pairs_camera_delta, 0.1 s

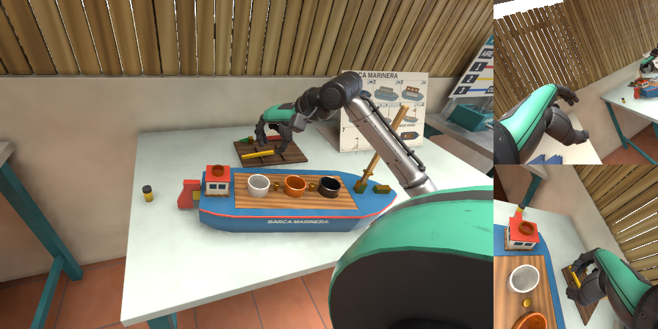R 63 -48 578, -7 65 75, -76 -52 39, 32, tips 15 23 124, 24 70 125, 6 70 125, -10 40 66, -21 39 60. L -517 141 -45, 18 21 96, 2 98 -22, 61, tips 15 -9 124, 23 -84 125, 7 -84 125, -10 -40 66, -21 -39 59. Base. Head -40 32. Camera 478, 10 -78 -62

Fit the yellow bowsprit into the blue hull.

R: position x=-30 y=-4 z=+24 rotation rx=-1.8 ry=+8.3 rz=+3.4 grip=-1 thumb thumb_x=+0 thumb_y=+0 thumb_z=+0 middle middle_x=+0 middle_y=+0 middle_z=+0 ring ring_x=+0 ring_y=+0 ring_z=-1 little little_x=+0 little_y=+0 little_z=+0 | L: position x=+0 y=+0 z=+0 grip=+1 thumb thumb_x=+0 thumb_y=+0 thumb_z=+0 index index_x=+0 index_y=+1 index_z=+0 middle middle_x=+0 middle_y=+0 middle_z=+0 ring ring_x=+0 ring_y=+0 ring_z=-1 little little_x=+0 little_y=+0 little_z=+0 | base forward=+0 left=+0 turn_left=+0.0
